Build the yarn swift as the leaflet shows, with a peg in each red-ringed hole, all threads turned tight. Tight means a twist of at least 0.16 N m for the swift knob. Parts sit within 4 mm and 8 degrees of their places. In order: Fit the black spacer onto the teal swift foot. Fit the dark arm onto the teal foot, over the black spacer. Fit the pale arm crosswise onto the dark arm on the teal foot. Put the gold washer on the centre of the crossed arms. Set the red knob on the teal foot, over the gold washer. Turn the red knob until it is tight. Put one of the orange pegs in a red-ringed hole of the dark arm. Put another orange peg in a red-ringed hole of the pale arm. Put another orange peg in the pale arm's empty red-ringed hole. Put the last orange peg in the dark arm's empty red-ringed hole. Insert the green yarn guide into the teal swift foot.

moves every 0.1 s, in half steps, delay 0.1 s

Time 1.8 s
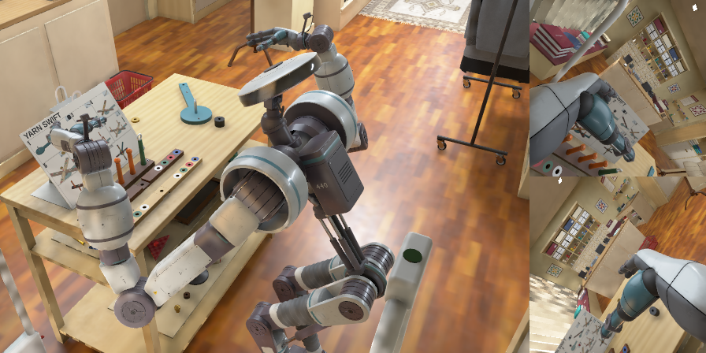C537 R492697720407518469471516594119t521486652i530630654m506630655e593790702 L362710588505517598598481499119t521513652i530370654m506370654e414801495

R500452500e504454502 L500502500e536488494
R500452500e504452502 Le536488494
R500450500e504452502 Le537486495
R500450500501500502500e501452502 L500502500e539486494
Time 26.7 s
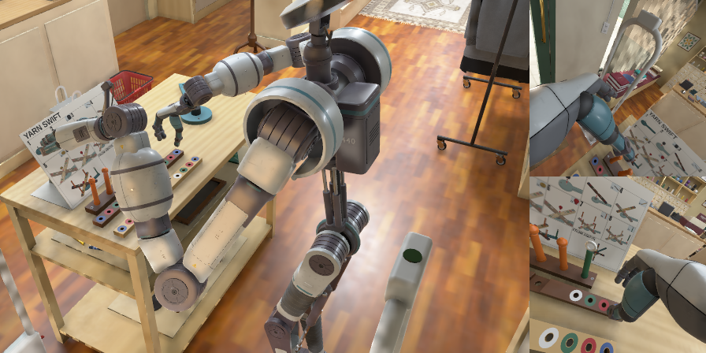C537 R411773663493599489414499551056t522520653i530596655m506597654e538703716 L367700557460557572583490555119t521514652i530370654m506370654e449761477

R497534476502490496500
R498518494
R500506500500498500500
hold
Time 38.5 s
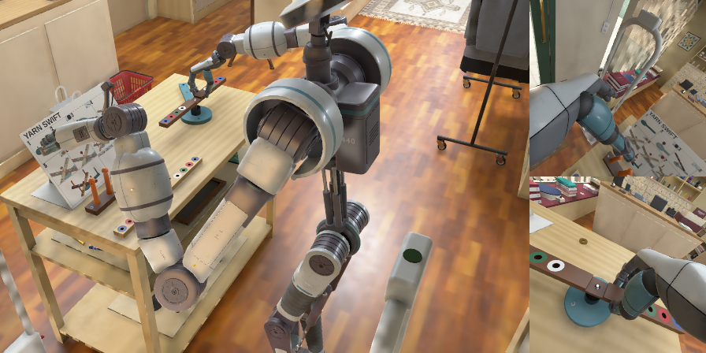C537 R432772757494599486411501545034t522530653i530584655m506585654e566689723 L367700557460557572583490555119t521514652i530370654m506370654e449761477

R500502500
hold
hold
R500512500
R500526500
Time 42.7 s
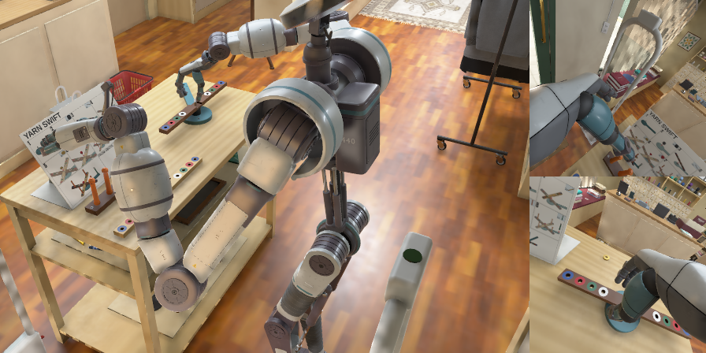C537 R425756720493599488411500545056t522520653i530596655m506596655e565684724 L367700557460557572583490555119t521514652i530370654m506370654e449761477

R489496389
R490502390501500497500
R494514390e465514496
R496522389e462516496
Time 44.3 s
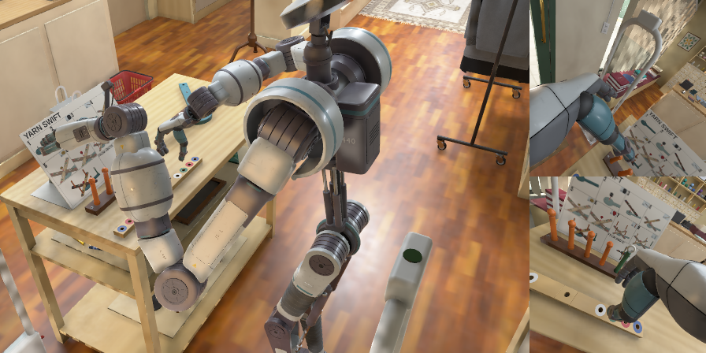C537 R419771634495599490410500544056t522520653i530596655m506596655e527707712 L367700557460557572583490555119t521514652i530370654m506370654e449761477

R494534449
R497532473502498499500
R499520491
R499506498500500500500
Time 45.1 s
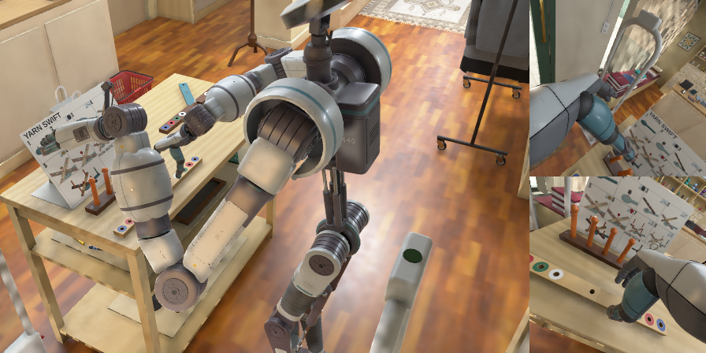C537 R418778622496599490410500544056t522520653i530596655m506596655e518714705 L367700557460557572583490555119t521514652i530370654m506370654e449761477

R498548494e501520490
R498542494e499516491
R498534497e500512493
R501528494
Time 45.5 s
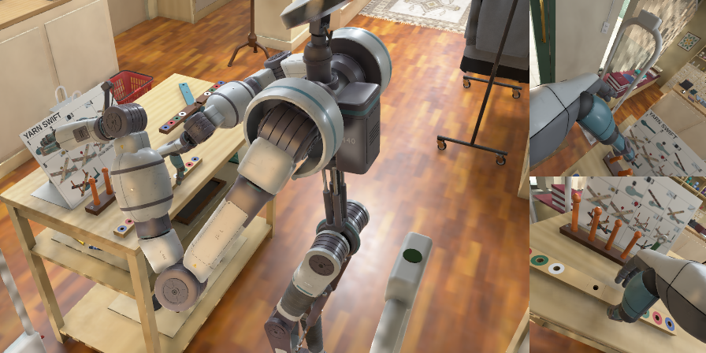C537 R417786621495599490410500544056t522520653i530596655m506596655e518717703 L367700557460557572583490555119t521514652i530370654m506370654e449761477

R499512498
hold
hold
hold
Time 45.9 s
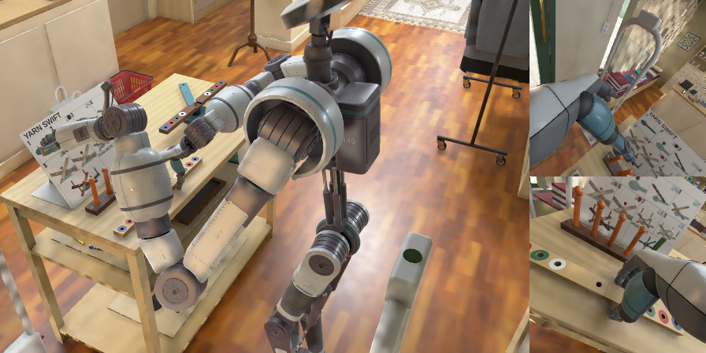C537 R417789621496599490410500544056t522520653i530596655m506596655e519719702 L367700557460557572583490555119t521514652i530370654m506370654e449761477

Rt500504500i500496500m500496500
Rt500508500i500492500m500493500
Rt500511500i500490500m500490500
Rt500511500i500489500m500489500
Rt500509500i500494500m500495500
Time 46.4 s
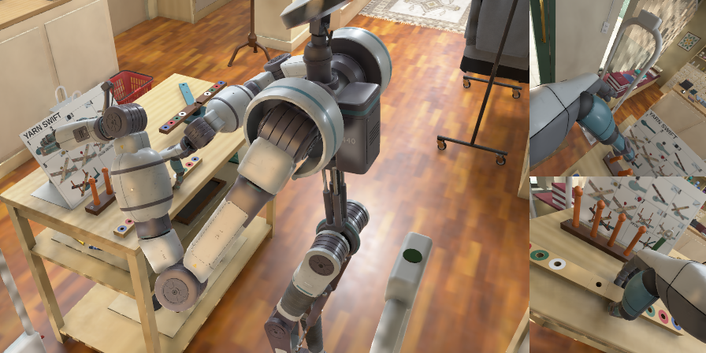C537 R417789621496599490410500544039t522528653i530588655m506588655e519719702 L367700557460557572583490555119t521514652i530370654m506370654e449761477

Rt500502499i500496499m500499499
Rt501515496i500489497m500495498
Rt502527492i499481494m500491496
R500492500t503531490i499479493m500490496
R500474500t503532490i499478493m501488496
R499454503500502500500
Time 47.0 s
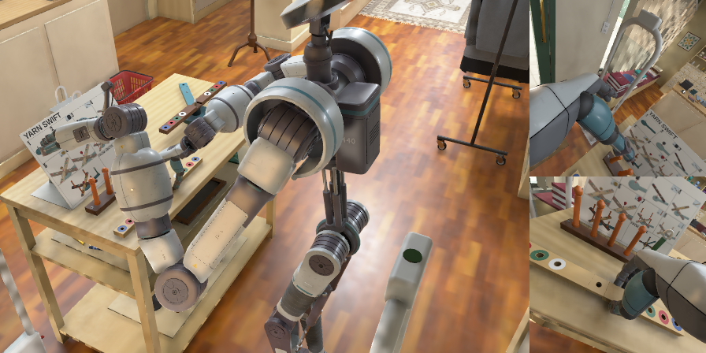C537 R417789621496599490410500544034t522531653i529585654m505585654e519719702 L367700557460557572583489555119t521514652i530370654m506370654e449761477

R500438504500506500500e493474511
R509426514498512501500m500489497e499468517
R514412534497520502500e512464523
R522408553496526500500e528462529
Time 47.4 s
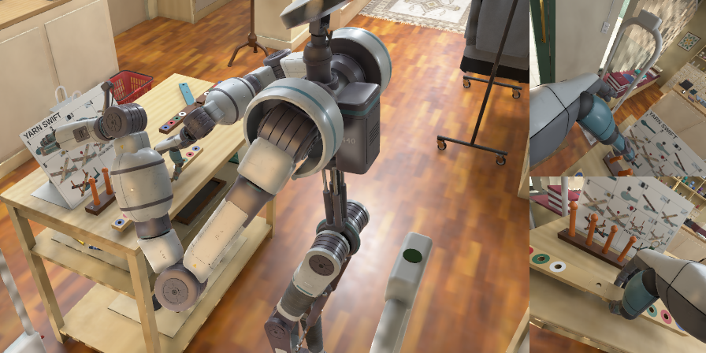C537 R418776623494599490413500549034t522530653i529584654m506585654e519713706 L366700557460557572583489555119t521514652i530370654m506370654e449761477

R527412566494528502500e538460533
R531420575495530503500e546462535
R532430584495530503500e552464533
R529436591497532502500e555464531
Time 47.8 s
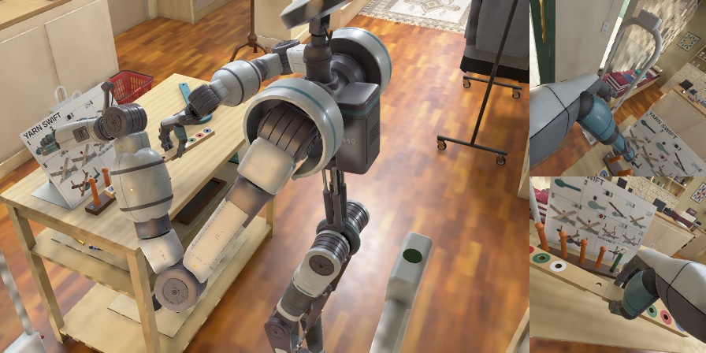C537 R423760634491599488423500564034t522530653i529584654m506585654e525707711 L367700557460557572583489555119t521514652i530370654m506370654e449761477

R529444595497532502500e559464529
R529452598499532503500e562468527
R529460602499530503500e563470524
R529468605498530501500e561472521
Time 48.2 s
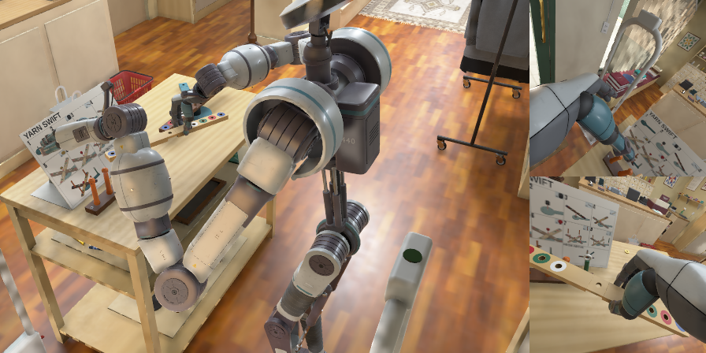C537 R429748656486598489441500581034t522530653i529584654m506585654e541699718 L367700557460557572583489555119t521514652i530370654m506370654e449761477

R525474607498532501500e559474519
R524480608501532502500e554478513
R522486609501532502500e550480511
R522496609500532500500e543484508
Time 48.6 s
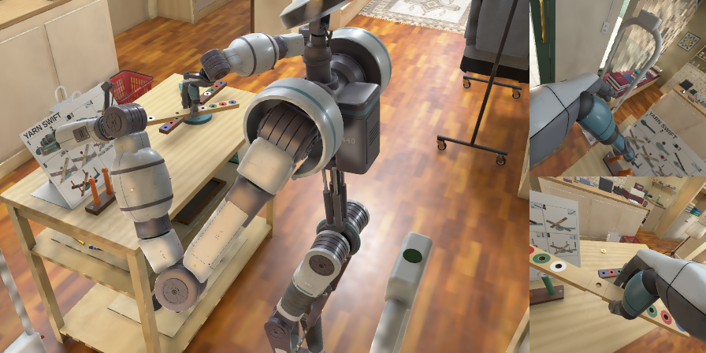C537 R434743675483598491457501591034t522530653i529584654m506585654e550695721 L367700557460557572583490555119t521514652i530370654m506370654e449761477

R517498610500534500500e535488506
R515502609500536500500e525490503
R513512610502536499500e517496501
R510516605502538499500e507500500
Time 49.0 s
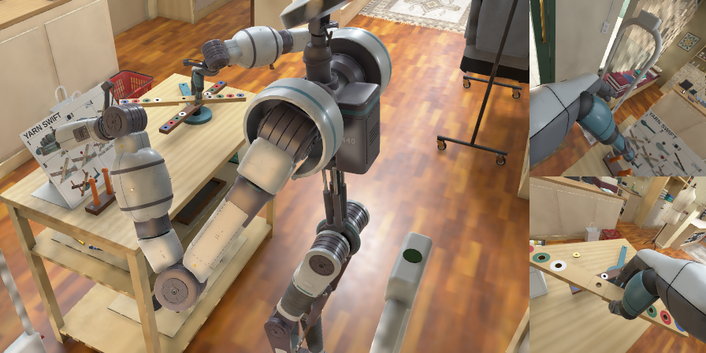C537 R438743700481598495483502599034t522530653i529584654m506585654e558692722 L367700557460557572583490555119t521514652i530370654m506370654e449761477

R506520603501538497500e497504499
R504526597501538497500e489508498
R502530593501538497500e481512496
R500536585502538499500e472514494
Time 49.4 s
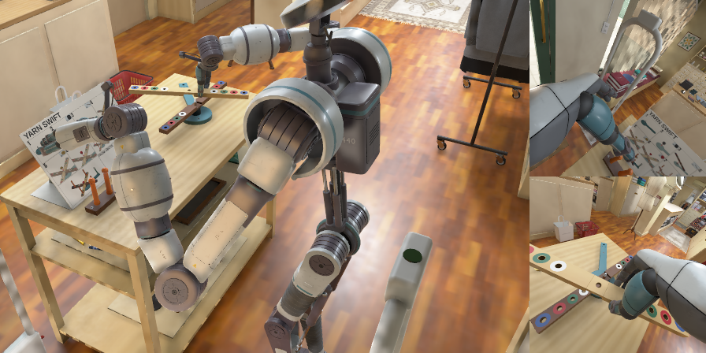C537 R439747719483599499507502600034t522530653i529584654m506585654e558693722 L367700557460557572583490555119t521514652i530370654m506370654e449761477

R498542579503540498500e467518493
R497550566503538498500e463522490
R496554550501534497500
R497552533500524500500
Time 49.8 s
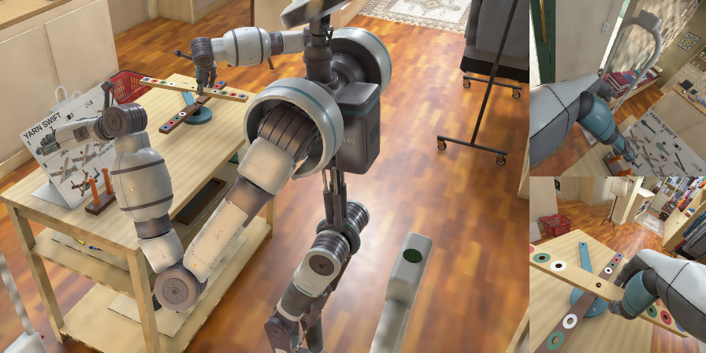C537 R439757737486599504536501593034t522530653i529584654m506585654e550697720 L367700557460557572583490555119t521514652i530370654m506370654e449761477

R499544513503514501500
R501530502503506501500
R501514497t502532490i501478494
hold
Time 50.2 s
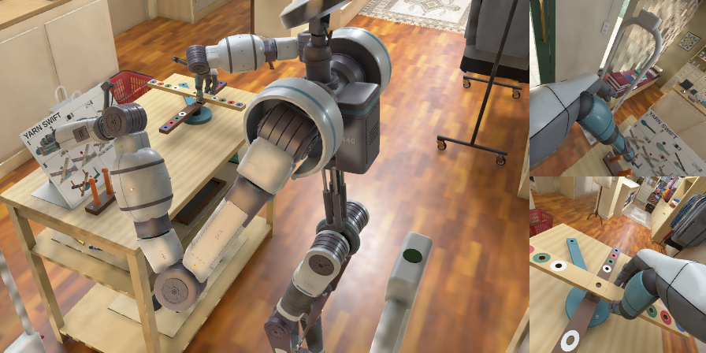C537 R439765740487599506545501589034t522530653i529584654m506585654e548701719 L367700557460557572583490555119t521514652i530370654m506370654e449761477

hold
hold
R499508498502500503500t502530491i499480494m500490497
R499516498
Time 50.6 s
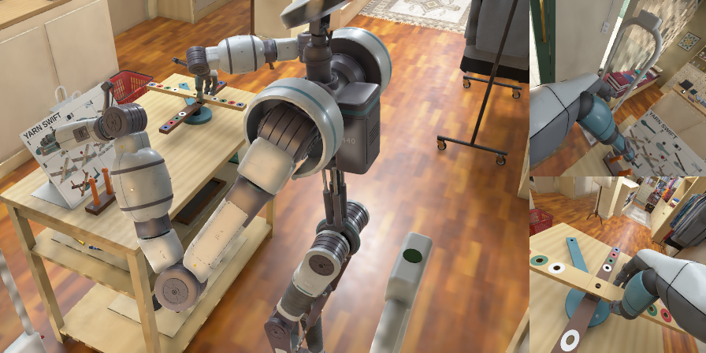C537 R439766740486599506545501589034t521530653i530584655m506585654e548701719 L367700557460557572583490555119t521514652i530370654m506370654e449761477

R502526499500500504500t502529491i499481494
R500526500
R501524502t503528492
R500518500m501491497
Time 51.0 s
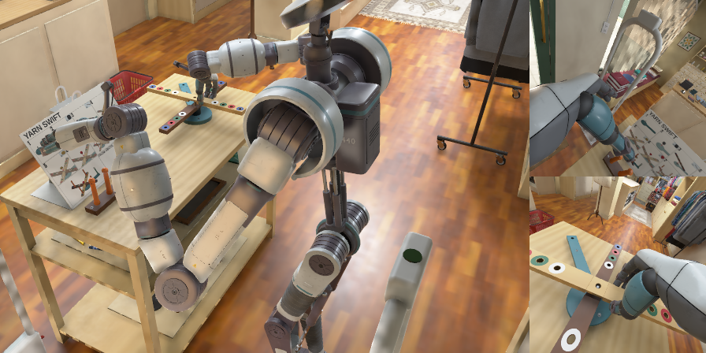C537 R438771740484599506545501589034t521530653i530584655m505585654e548704718 L367700557460557572583490555119t521514652i530370654m506370654e449761477

R500516500e497500499
R499514498
hold
R502504499
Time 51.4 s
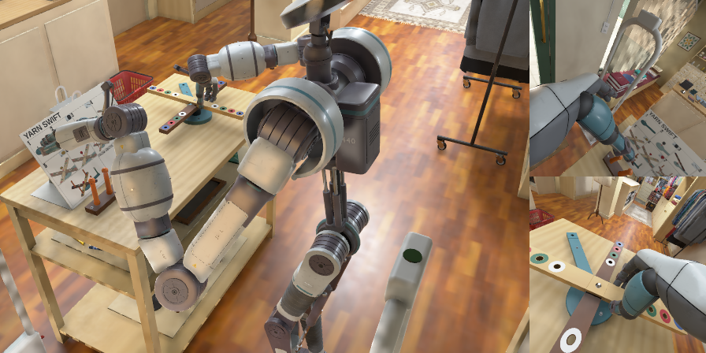C537 R438774740484599506545501589034t521530653i530584655m506585654e548704718 L367700557460557572583490555119t521514652i530370654m506370654e449761477

hold
Rt503529491
hold
R500500500
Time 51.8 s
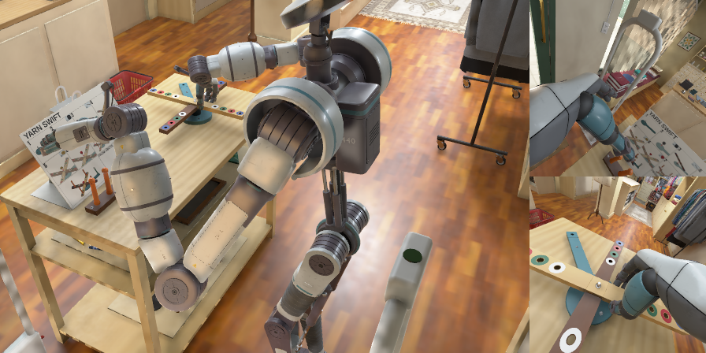C537 R438775740484599506545501589034t521530653i530584655m506585654e548704718 L367700557460557572583490555119t521514652i530370654m506370654e449761477

hold
R498502501503500501500t503530491i500480494m500490497
R498502501
R499504498
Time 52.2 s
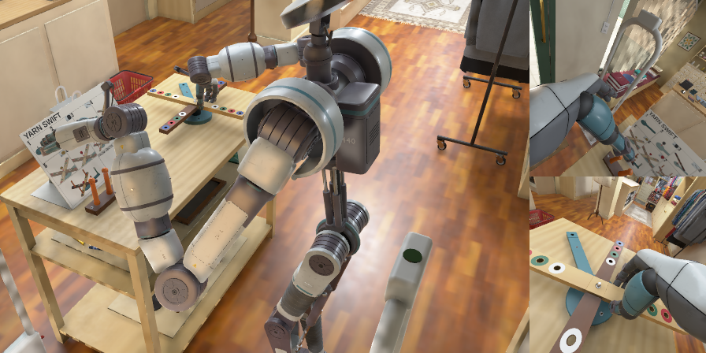C537 R438775740484599507545501589034t521530653i530584655m506585654e548704718 L367700557460557572583490555119t521514652i530370654m506370654e449761477

hold
R502502499
R502502499
R503504501
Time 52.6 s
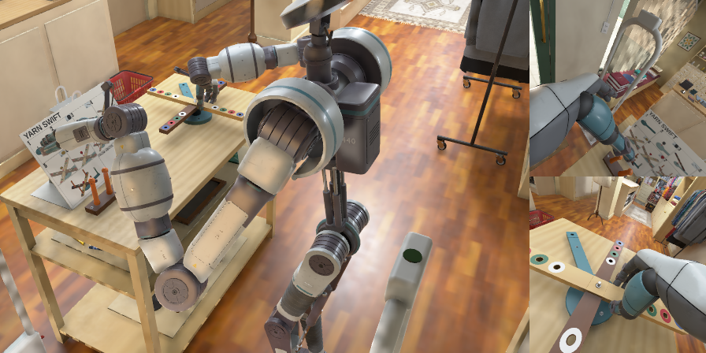C537 R438776740484598507545501589034t521530653i530584655m506585654e548704718 L367700557460557572583490555119t521514652i530370654m506370654e449761477

R501504502
R499504503
R498504501
R497506499
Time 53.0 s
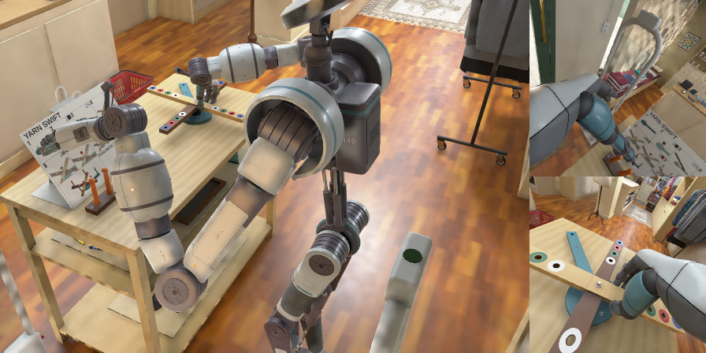C537 R439776740484598507545501589034t521530653i530584655m506585655e548705718 L367700557460557572583490555119t521514652i530370654m506370654e449761477

R499508498t504529491
R500508500
R498508501
R498508501
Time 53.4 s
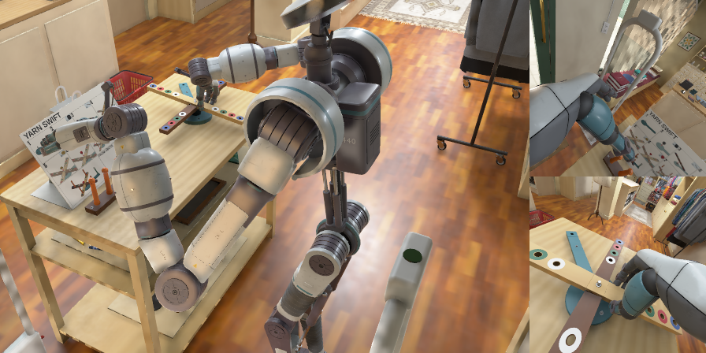C537 R439776740484598507545501589034t521531653i530584655m506585655e548705718 L367700557460557572583489555119t521514652i530370654m506370654e449761477

Rt504530491
hold
hold
R498506501500500496500
R498502501498500494500
